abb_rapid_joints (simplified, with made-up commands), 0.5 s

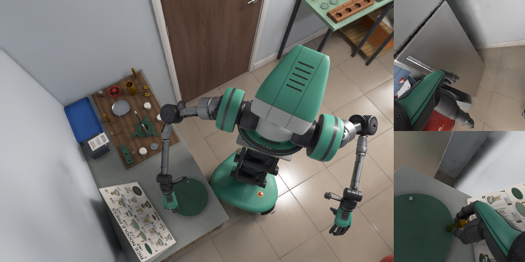R joints 10 66 -36 91 80 -33 -26, 428 -358 78, -2 -1 -100, 86 52 -2, 12, tips 17 36 124, 24 62 125, 6 64 125, -10 40 59, -21 40 54. L joints -61 34 34 126 41 -41 10, 233 442 119, -1 0 -100, -98 -17 1, 96, tips 15 12 123, 21 -106 124, 4 -106 125, -13 -107 122, -28 -104 102. Torso joints 440. Base. Camera 551 -97 1609, -35 -18 -92, -35 94 -5
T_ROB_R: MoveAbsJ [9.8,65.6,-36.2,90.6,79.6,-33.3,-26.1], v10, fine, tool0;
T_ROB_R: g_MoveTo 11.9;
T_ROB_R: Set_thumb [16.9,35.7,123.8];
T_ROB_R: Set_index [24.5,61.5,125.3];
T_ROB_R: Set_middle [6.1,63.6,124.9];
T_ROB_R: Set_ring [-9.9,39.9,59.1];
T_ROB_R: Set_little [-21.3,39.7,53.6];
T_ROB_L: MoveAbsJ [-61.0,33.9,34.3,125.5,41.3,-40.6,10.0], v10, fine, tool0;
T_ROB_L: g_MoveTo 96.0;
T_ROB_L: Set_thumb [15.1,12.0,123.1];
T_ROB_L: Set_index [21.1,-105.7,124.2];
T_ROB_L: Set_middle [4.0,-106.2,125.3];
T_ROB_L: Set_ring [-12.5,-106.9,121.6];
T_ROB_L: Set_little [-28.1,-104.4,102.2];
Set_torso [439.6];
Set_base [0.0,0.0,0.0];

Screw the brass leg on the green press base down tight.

T_ROB_R: MoveAbsJ [-6.5,46.4,-13.8,102.6,17.9,-53.5,43.1], v200, fine, tool0;
T_ROB_R: g_MoveTo 0.0;
T_ROB_R: Set_thumb [14.9,45.9,119.8];
T_ROB_R: Set_index [22.9,54.9,122.8];
T_ROB_R: Set_middle [5.8,59.3,123.2];
T_ROB_R: Set_ring [-9.8,41.7,56.3];
T_ROB_R: Set_little [-21.6,41.7,50.9];
T_ROB_L: MoveAbsJ [-60.8,34.0,34.1,125.4,41.2,-40.6,10.0], v10, fine, tool0;
